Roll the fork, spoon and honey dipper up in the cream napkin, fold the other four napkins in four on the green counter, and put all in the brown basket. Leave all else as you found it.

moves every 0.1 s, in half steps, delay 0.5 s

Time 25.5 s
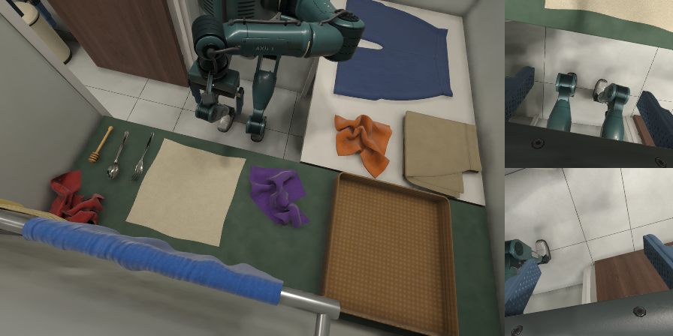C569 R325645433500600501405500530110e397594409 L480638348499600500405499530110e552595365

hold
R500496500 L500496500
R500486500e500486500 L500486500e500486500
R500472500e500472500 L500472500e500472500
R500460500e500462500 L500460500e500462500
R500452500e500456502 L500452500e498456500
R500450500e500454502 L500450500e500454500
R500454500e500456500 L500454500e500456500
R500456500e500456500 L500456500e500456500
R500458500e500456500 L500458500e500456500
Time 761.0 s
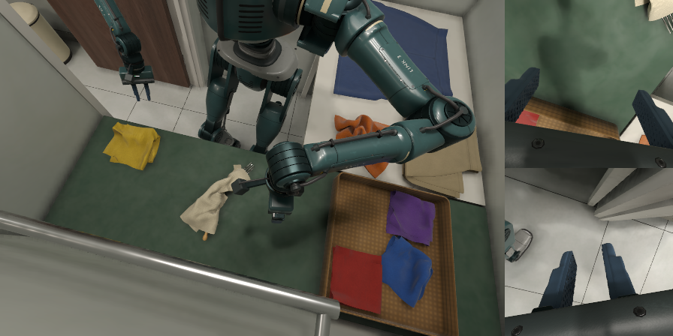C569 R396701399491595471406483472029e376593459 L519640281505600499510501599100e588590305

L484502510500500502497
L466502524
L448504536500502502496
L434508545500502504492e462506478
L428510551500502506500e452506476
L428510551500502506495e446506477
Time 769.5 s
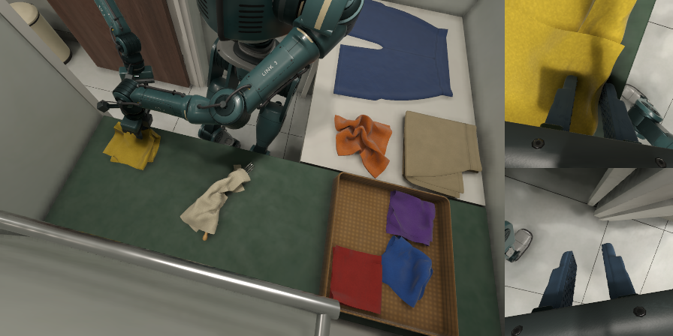C569 R396701399491595471406482472029e376593459 L406686351477597498518507598024e490618331

L500504496500498500495
L500504494
L498504494500500500494
L498504492500500500494
L498504490
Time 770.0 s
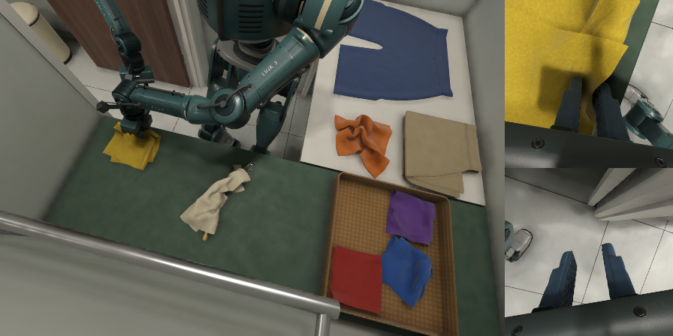C569 R396701399491595471406482472029e376593459 L406686350478597498519506598016e490618331

hold
hold
hold
hold
hold
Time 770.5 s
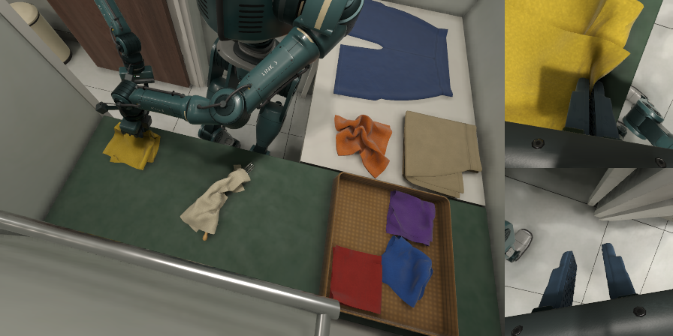C569 R396701399491595471406482472029e376593459 L406686349477597498518506598003e490618331

L504492498500506498500
L508484498500512498500
L512484498498520498500
L514488496496526498500
L512492496494528498500
L512494494494528498500
L512496494496526496500
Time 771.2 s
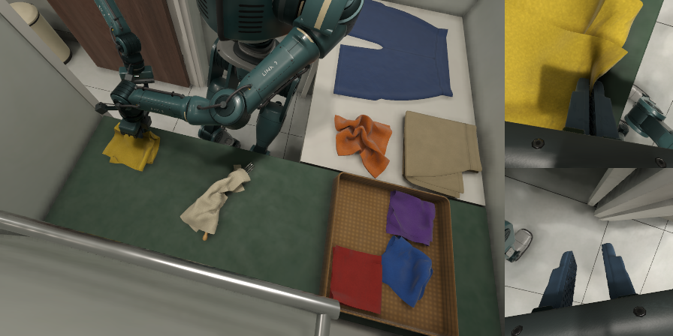C569 R396701399491595471406483472029e376593459 L407684348478598499522506597003e490617329

L512498494496526496500
L510498494494528498500
L512498492494528498500
L512498492496528498500
L512498492496528496500
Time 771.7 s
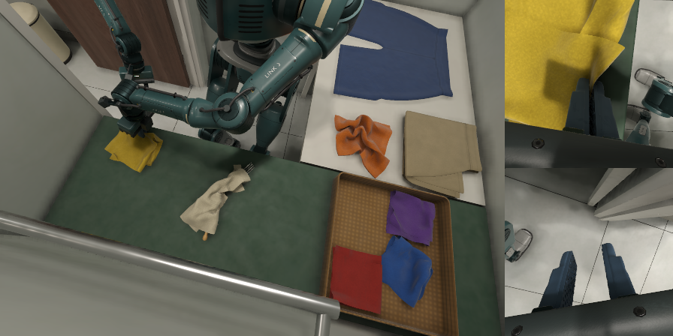C569 R396701399491595471406483472029e376593459 L410682347480598500546510588003e492616326

L512498492494528496500
L512500492494526498500
L512500490496526498500
L512498490498528498500e506488486
L512498488498528496500
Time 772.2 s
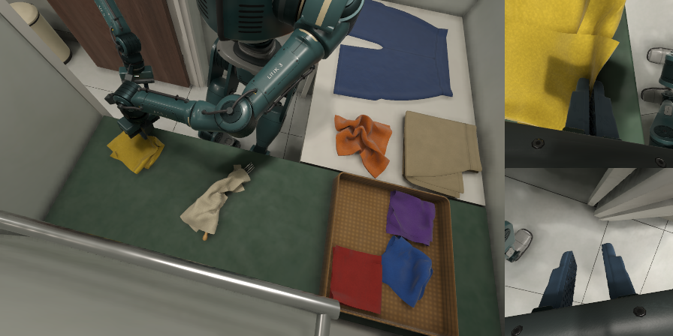C569 R396701399491595471406483472029e376593459 L413681345483598500568512572003e494614323

L514500486498528496500
L514500484498528498500
L512500484498528498500
L512500484498528496500
L512500482498528496500
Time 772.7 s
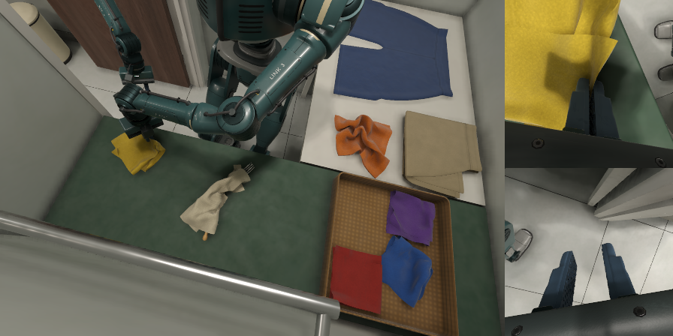C569 R396701399491595471406483472029e376593459 L417681343485599500585513552003e495612320

L514498480498528498500
L514498478498528498500
L516500478498528496500
L516500478498526496500
L518500476498526498500
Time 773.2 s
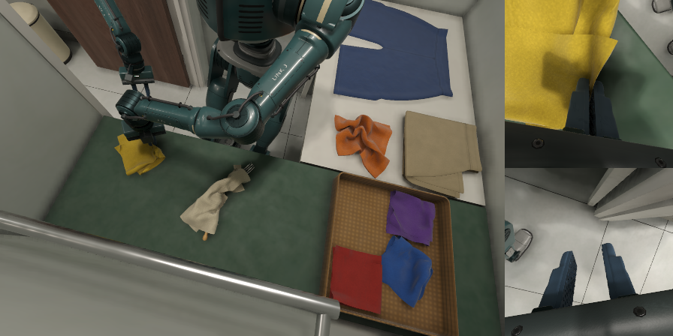C569 R396701399491595471406483472029e376593459 L420681338488599502596511527003e498611317

L520500476498526498500
L524500472498526496500
L528498470498524496500
L532498466496522498500e524488478
L536498462496522498500e526486476
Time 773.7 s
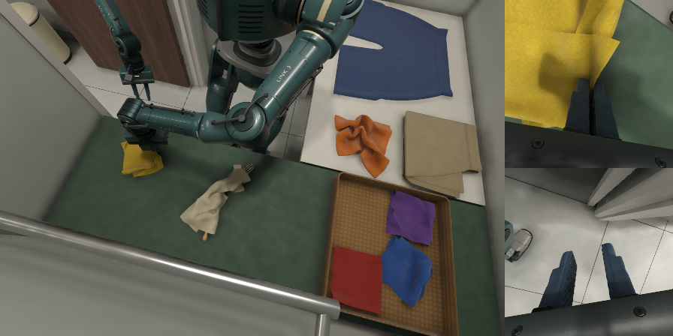C569 R396701399491595471406483472029e376593459 L424681332491600503600509502003e501610313

L538500462498522496500e532486476
L540500464500520496500
L540498464498520496500
L540498464498520496500
L540498466498512496500
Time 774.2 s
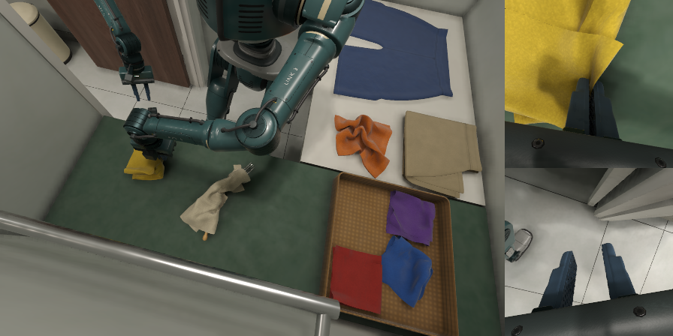C569 R396701399491595471406482472029e376593459 L432680323494600501598506479003e507607308

L538498470498504496500
L536496474
L532496480500500496500
L524496484
L516498490
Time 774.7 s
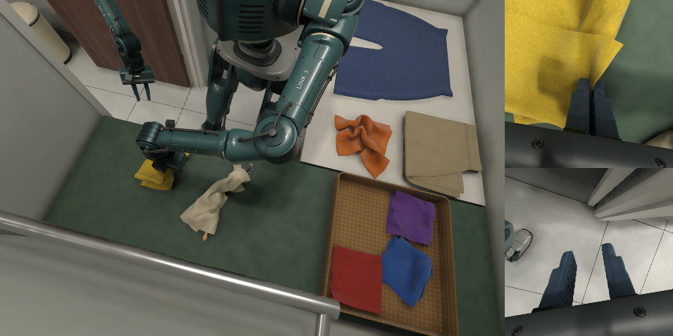C569 R396701399491595471406483472029e376593459 L443680313498600501593503462003e516605302

L508500494
hold
hold
hold
L504490496
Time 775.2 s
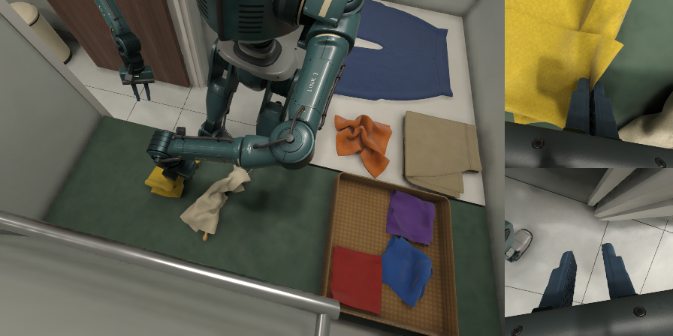C569 R396701399491595471406483472029e376593459 L451679308500600500593500462003e523603300

L510478492
L516466486
L520458482500502500500
L522458480
L526464482e526472488
L528472482
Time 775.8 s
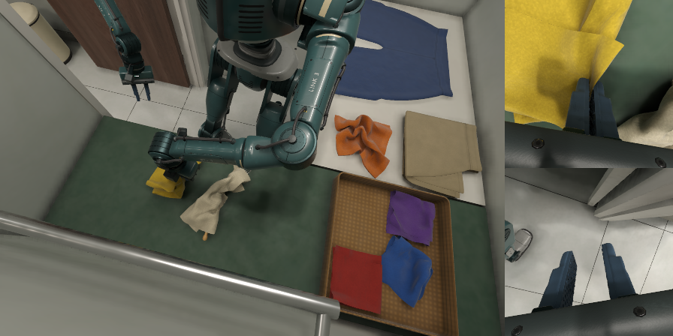C569 R396701399491595471406483472029e376593459 L452678307500600500593500462003e524602299

L532478480
L534482480
L536486480500498498500
L540488478
L544490476500496500500
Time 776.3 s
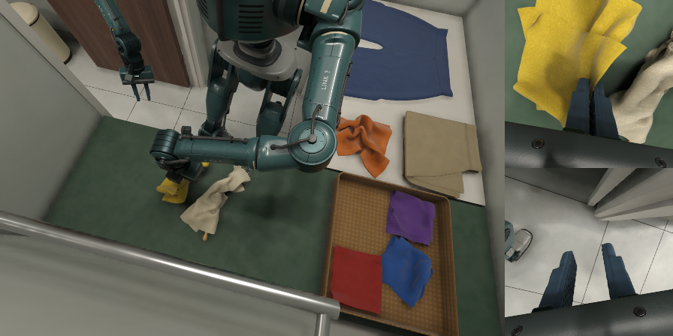C569 R396701399491595471406483472029e376593459 L458668303500600500592500461003e532596295

L546490478
L544492478500498500500
L546494480500496498500
L546498484
L546500486500496500500
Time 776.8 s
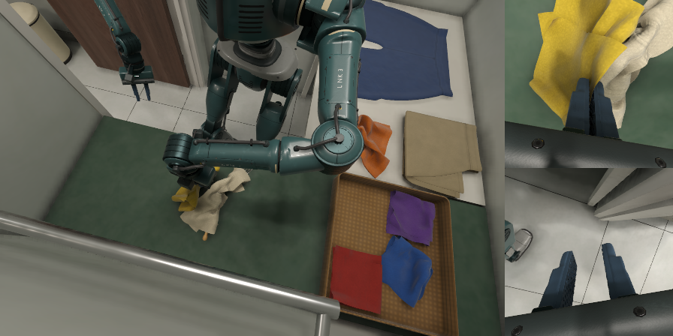C569 R396701399491595471406483472029e376593459 L468663297500600500593499463003e543593294

L546502486500496500500e544490504
L546504486500494500500
L548504488500494500500
L548506488500496500500
L546506488500496500500
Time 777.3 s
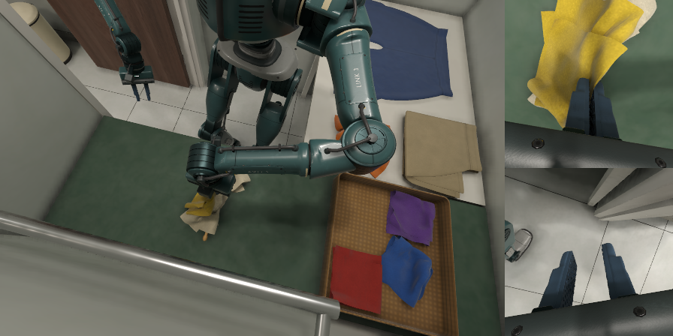C569 R396701399491595471406483472029e376593459 L480662291501600500594499465003e555592294

L546506490500496500500
L546508490500496500500
L546508490500494498500
L546510490
L546512492500496500500
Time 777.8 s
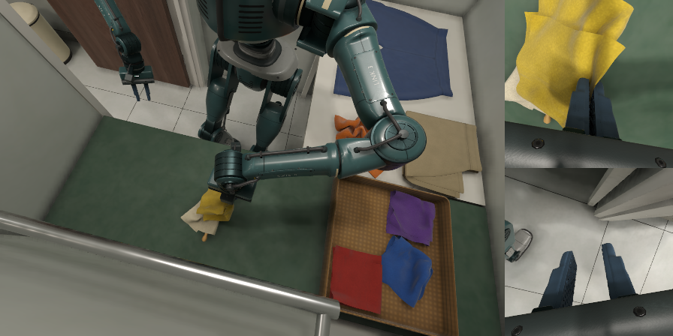C569 R396701399491595471406483472029e376593459 L493663288500600500595500470003e567591296

L546514492
L546516492500496500500
L546520494500496500500
L546522496498496500500
L544520496498496500500
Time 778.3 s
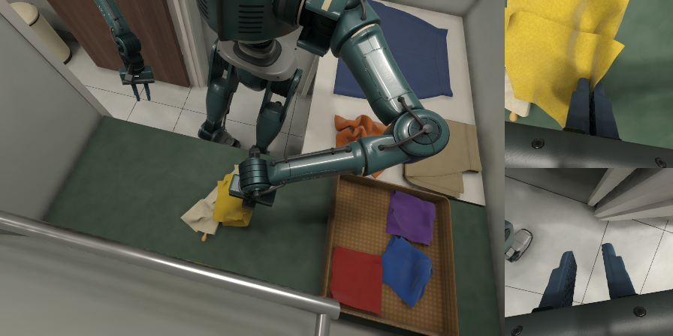C569 R396701399491595471406483472029e376593459 L506665285501600499597499474003e578591300

L544518496500496500500
L546516496500496500500
L548512496498496500500
L546508496e532488522
L546506496500498500500
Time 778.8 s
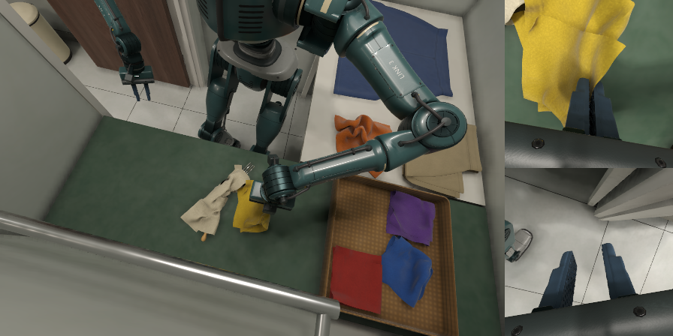C569 R396701399491595471406483472029e376593459 L518670283500600499597499478003e588592305

L546504494500496502500
L548504496
L548502496498498500500
L544502496498498500500
L538500496498498500500
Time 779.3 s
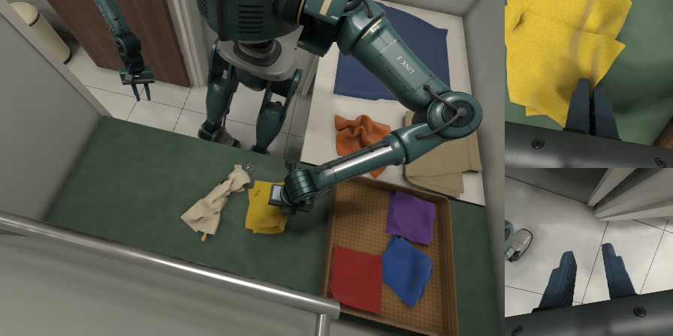C569 R396701399491595471406483472029e376593459 L531674282500600498598500481003e596590311

L528500498
L518500498
L510500498500498500500
hold
hold
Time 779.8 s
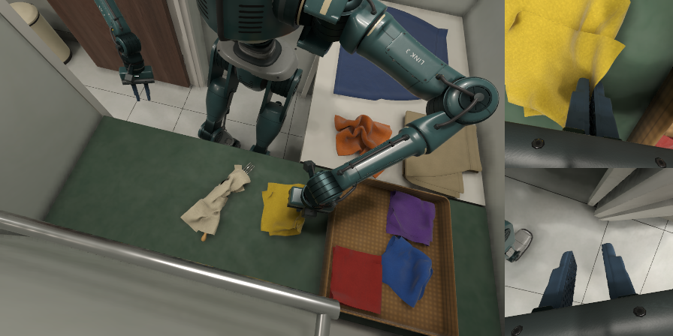C569 R396701399491595471406483472029e376593459 L544675281499600497599500483003e604589318

hold
hold
L506492502
L514482502
L524472500
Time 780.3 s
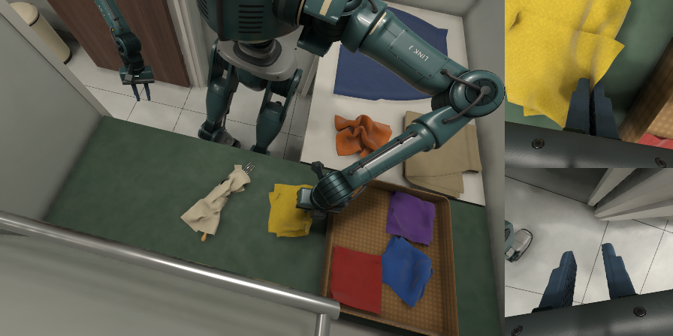C569 R396701399491595471406483472029e376593459 L547675280499600496599500484003e605589320

L532468500498498500500
L536470500
L538474500
L540482498
L540490498498498500500
L544496498
L546498498498498498500
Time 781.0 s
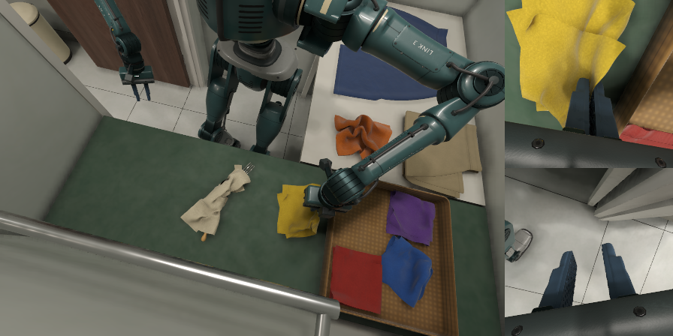C569 R396701399491595471406483472029e376593459 L553668281499600495599500485003e610586327

L548498496
L548498496498498498500
L548498494
L546500494496500498500
L544506494496500496500
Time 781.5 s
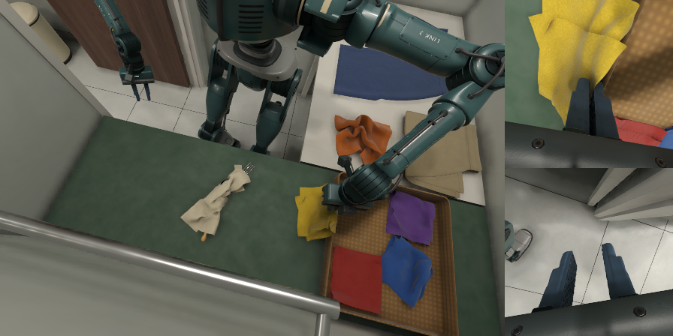C569 R396701399491595471406483472029e376593459 L564665280499600494599500486003e615585334

L542512494
L542518494498500498500
L542524494498500498500
L542528494498500496500
L540528492
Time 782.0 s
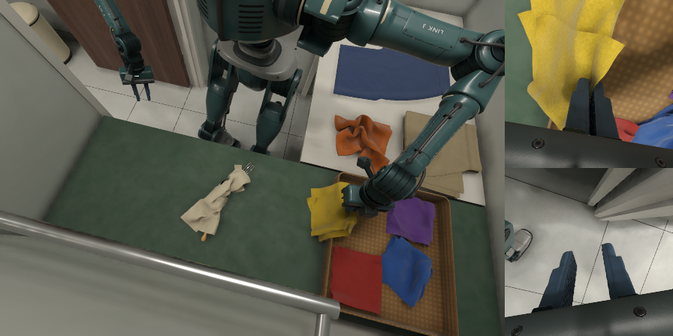C569 R396701399491595471406483472029e376593459 L577665279501600492599498487003e618583341

L538524492498500498500
L538522492498500498500e502506502
L538522492498500496500
L538520492498500496500
L536520492
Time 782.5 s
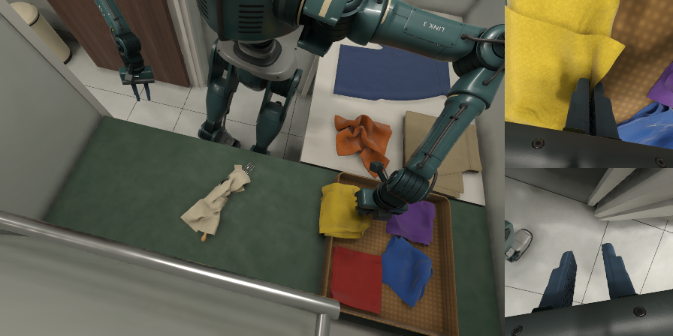C569 R396701399491595471406483472029e376593459 L589671277504599490599495487003e619582342

L532520494500500498500
L526518494
L520516496498500498500
L516512496
L510508498
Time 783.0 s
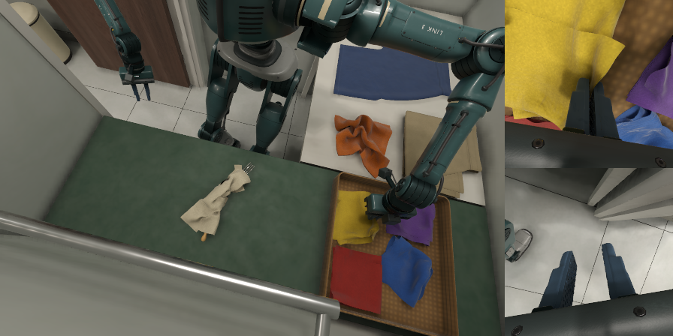C569 R396701399491595471406482472029e376593459 L599677275506599489599492487003e618583341

L504504498
L502502500
hold
hold
L504502500
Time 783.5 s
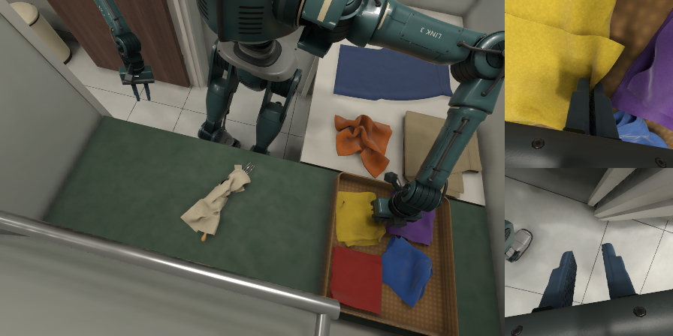C569 R396701399491595471406482472029e376593459 L605681273507599488599491487003e618584340

L508506498502500500505
L512506498
L514504498500498500515
L512502498
L512500496500500500510
L512500496
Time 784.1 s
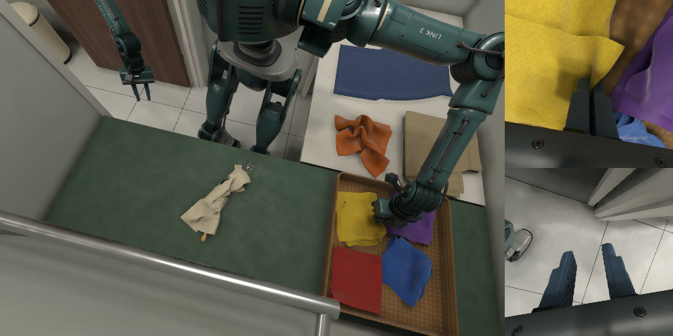C569 R396701399491595471406483472029e376593459 L606682273507599488599491487003e617584339

L514500496500500500503
L512498496
L508498498
L504500498
L502500500
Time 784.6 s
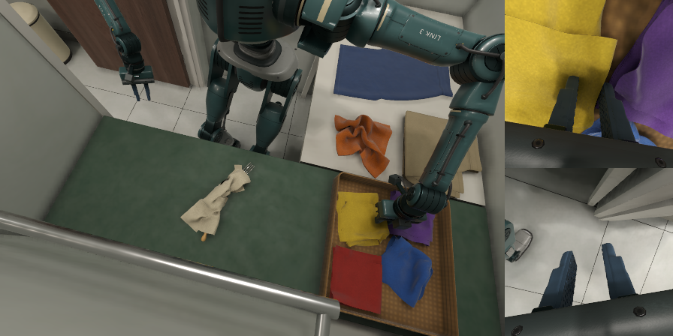C569 R396701399491595471406483472029e376593459 L610683272507599489599491488024e617584339

hold
hold
hold
L502484498
L502468498500500500503
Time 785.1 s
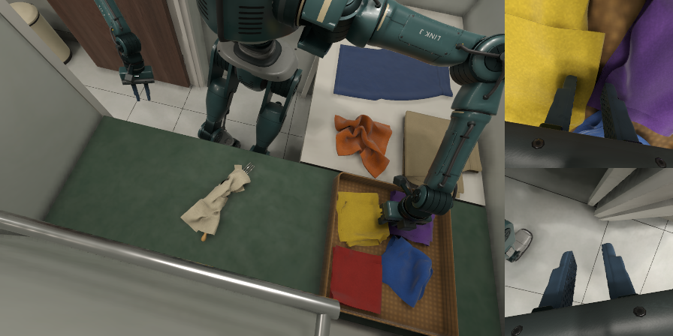C569 R396701399491595471406483472029e376593459 L612682272507599489599491488027e617584339

L502452498
L502444496498496500504
Re502500500 L500446496494488500500e512498530
L496450494490480498504
L492452494488474496500
L492452496488474496503
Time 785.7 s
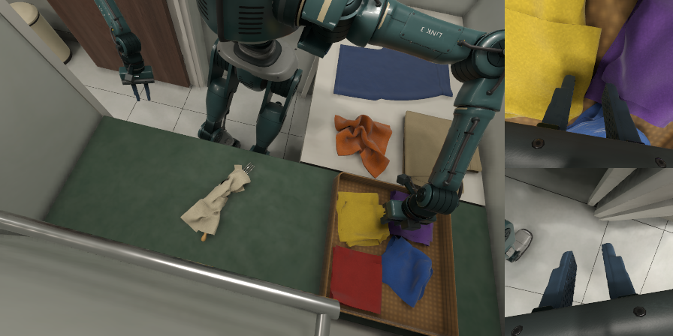C569 R396701399491595471406483472029e376593459 L612676272507599489599491488030e618583342

L488454496488474498500
L486456496488474498504
L482456494486474496500
L480458496486474496504
L476460496488476498500
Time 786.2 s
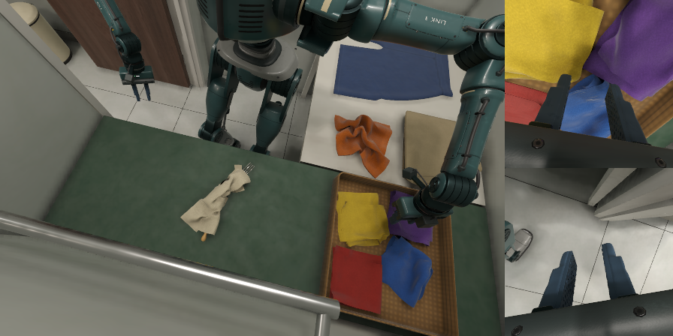C569 R396702399491595471406483472029e377593459 L611662270512598482599489507041e621582349

L474464496488476498503
L470468496488474498500
L466468498488474496504
L464472498488474496500
L462476498488476498500
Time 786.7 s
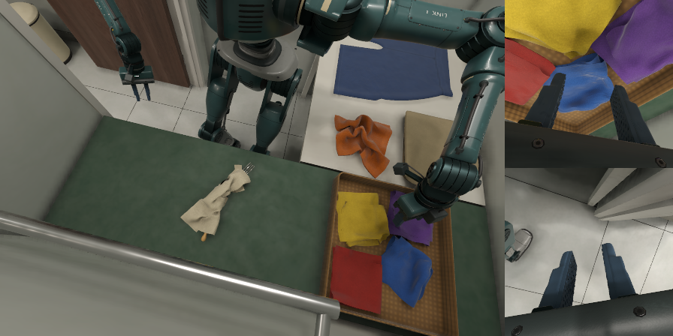C569 R396701399491595471406483472029e377593459 L606650269520594474594489532049e622581352

L464482498490478498500
L466486498490480498504
L474490500492484498500
L480494500496490498500
L490498500498496500500
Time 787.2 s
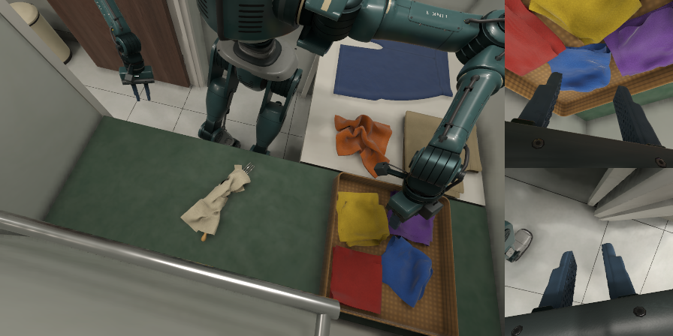C569 R396701399491595471406482472029e377593459 L597642269529590469583492555056e621581349

hold
L502500500500500500500
hold
R500498498500500500503 L496502500500498500500
R506488492502498500500 L480504506500494504500
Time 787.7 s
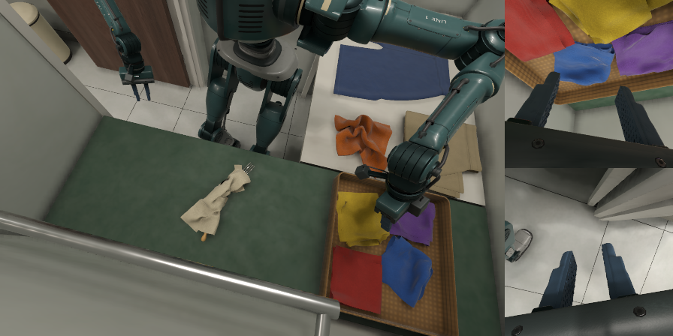C569 R396701399491595471406483472029e377593459 L590639269535588467576494565060e619582344

R512474486502496500500 L462506510500492508500
R518460476504494500500 L440508515500486512500
R522450466506492502503 L420512519500480516503
R524448462506490502500 L414514521500478518500
R524448462506490500500 L416512521500478518504
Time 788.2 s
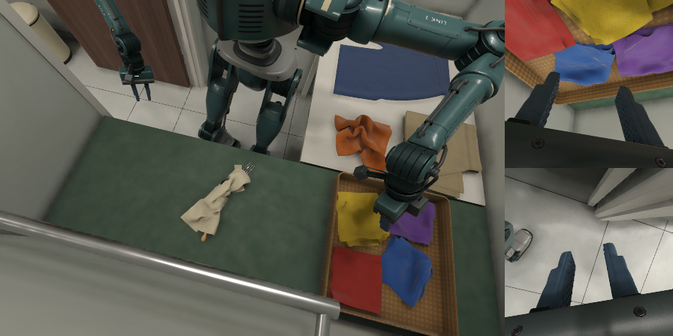C569 R396700399491595471406483472032e377593459 L589640269534588468574495567060e619582343

R524450462506492500500 L416512523500478518500
R524454460506492500504 L416512523500478518505
R522458458506492500500 L420510521500478516500
R522460458506490502500e488522468 L420510523500478518500
R522466458504486502500e490522460 L424510523500478516500e470502458
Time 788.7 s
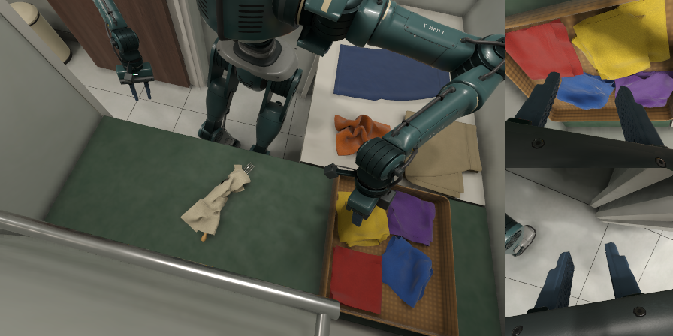C569 R402688390492597475408483464035e376592458 L569643274526593473562505578060e615583333

R520468454502482502504 L424510523500480516503
R520470454502478502500 L426508521500480514500
R520472454502474504500 L428510525502482512500
R520472452500470504500 L430510523502482510500
R518472450500470504504 L430510523502482510500
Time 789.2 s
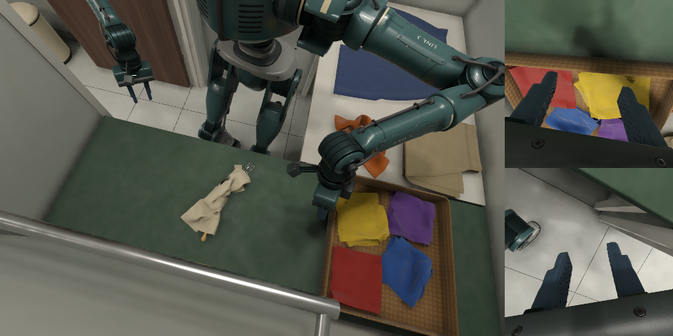C569 R408676379494598479412485454039e374598450 L547646280516596477543514589065e607585322

R518472450500470504500 L432508521500482510500
R518474448500470504500 L432508521500482510504
R518476448500470504500 L432508521502482512500e450506468
R517478446500470504504 L432508521502482512504
R515478446500470504500 L434506521502482510500
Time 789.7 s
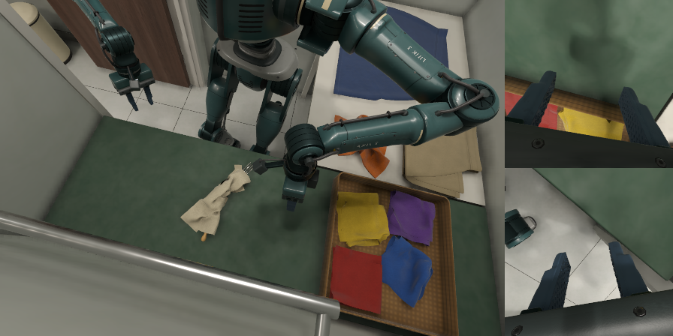C569 R413668366496598479427483434047e372604438 L527648286510598481525517595068e595588311

R515480446500470504500 L436506521500482510500
R515482444500470504500 L436508521500482512500
R513486444500472504504 L440508519502484512503
R512490450500474504500 L446506517502484510500
R512492456500476504500 L454504514500486508500
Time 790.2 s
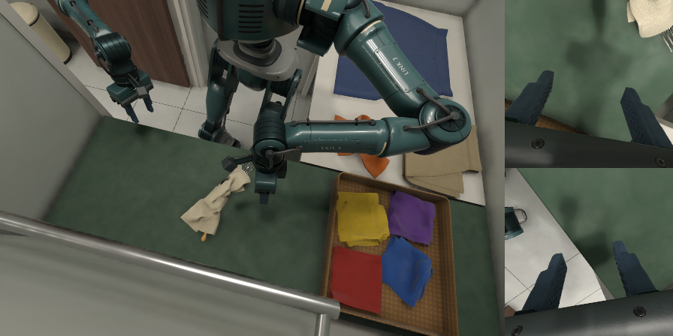C569 R418662352498598479449481416051e372608422 L508650292503598483506517598073e582590302

R508494466500482502500 L466502510500490506500
R504498476500490500500 L478502506500494504500e482498494
R502498488500496500500e500494490 L488502504500496502500
hold
hold
